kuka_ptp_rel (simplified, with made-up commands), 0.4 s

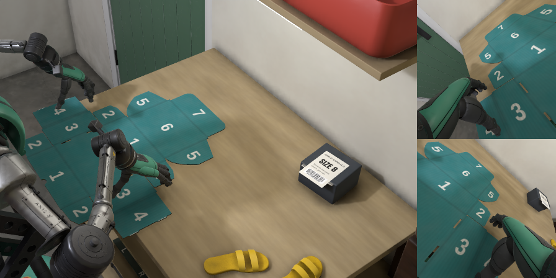R joints 28 64 -49 131 34 -75 61, 374 -194 844, -18 1 -98, 98 0 -18, 96, tips 16 -26 116, 21 119 115, 5 117 118, -13 120 113, -28 115 95. L joints 14 58 -30 128 35 -76 49, 395 213 850, -17 -4 -98, -99 1 17, 89, tips 15 3 125, 21 -100 126, 4 -103 125, -12 -100 121, -28 -99 105. Torso joints 284. Base. Camera -81 -1133 1978, 43 59 -68, 81 -58 0

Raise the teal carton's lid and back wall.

R: PTP_REL {A1 0.16, A2 -13.21, A3 -7.62, A4 2.81, A5 -14.33, A6 -10.89, A7 6.39}
R: SET_thumb({thumb_x -0.6, thumb_y -4.3, thumb_z -3.7})
R: SET_index({index_x 0.0, index_y 4.6, index_z -3.4})
R: SET_middle({middle_x 0.1, middle_y 6.5, middle_z -4.7})
R: SET_ring({ring_x -0.1, ring_y 5.6, ring_z -4.7})
R: SET_little({little_x -0.9, little_y 3.4, little_z -4.0})
L: PTP_REL {A1 -0.97, A2 -0.33, A3 7.18, A4 -9.49, A5 15.04, A6 12.55, A7 -6.54}
L: GRIP(84.5)
L: SET_thumb({thumb_x -0.1, thumb_y 4.8, thumb_z -1.3})
L: SET_index({index_x -0.1, index_y 0.8, index_z -0.7})
L: SET_middle({middle_x 0.0, middle_y 2.5, middle_z 0.0})
L: SET_ring({ring_x 0.0, ring_y 1.2, ring_z 0.0})
L: SET_little({little_x 0.0, little_y 1.6, little_z 0.4})
